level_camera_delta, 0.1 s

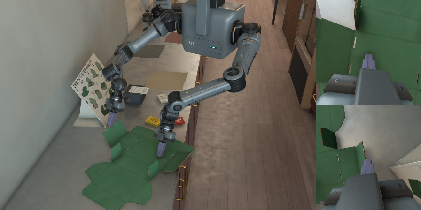R -289 978 1330, -27 88 -38, -82 -1 57, 0. L -31 1043 1150, -27 88 -39, -82 0 57, 0. Base. Camera 1063, -2 55 84, 100 4 0

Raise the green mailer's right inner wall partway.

R523495486499500499501 L501511500500500500501 B500500500
